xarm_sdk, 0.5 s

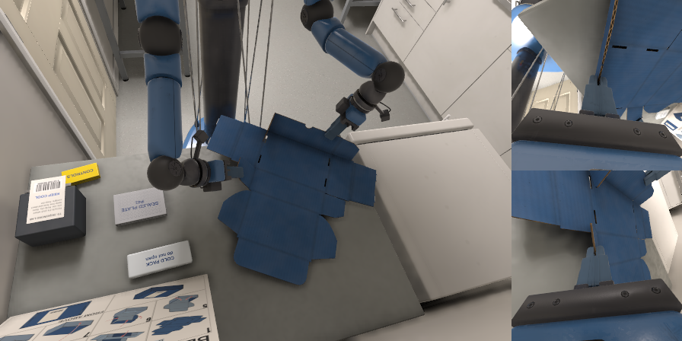R 513 -118 76, -16 80 -58, 40 59 70, 2. L 457 192 92, 0 -37 -93, 84 -51 20, 2. Base. Camera 886 -272 756, -46 26 -85, 30 95 12
right.set_servo_cartesian([512.6, -117.6, 75.8, 129.5, -24.5, 172.5])
right.set_gripper_position(17)
left.set_servo_cartesian([456.9, 192.4, 91.7, 167.7, 18.1, 54.8])
left.set_gripper_position(22)
base.move(0.0, 0.0, 0.0)

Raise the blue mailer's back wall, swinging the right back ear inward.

right.set_servo_cartesian([522.6, -110.1, 91.1, 145.6, -9.4, 175.1])
right.set_gripper_position(0)
left.set_servo_cartesian([446.4, 172.0, 90.3, 172.5, 17.1, 62.1])
left.set_gripper_position(7)
base.move(0.1, 0.0, 0.0)
